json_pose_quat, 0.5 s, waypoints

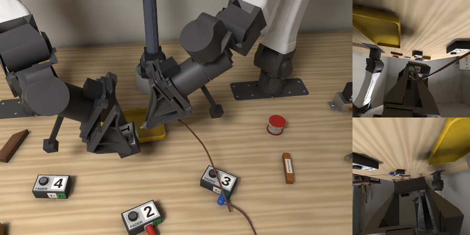R 273 -74 96, -2 84 -54, -99 -8 -8, 64. L 243 -19 102, 13 -85 -52, 99 10 8, 13. Camera 709 -21 593, -69 8 -72, 11 99 0
{"right": {"position": [0.273, -0.074, 0.096], "rotation": [0.350, -0.656, 0.583, 0.328], "gripper": 0.064}, "left": {"position": [0.243, -0.019, 0.102], "rotation": [0.387, 0.599, 0.632, -0.303], "gripper": 0.013}}

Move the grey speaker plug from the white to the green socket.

{"right": {"position": [0.274, -0.075, 0.096], "gripper": 0.054}, "left": {"position": [0.248, -0.025, 0.102], "rotation": [0.385, 0.598, 0.633, -0.303], "gripper": 0.003}}
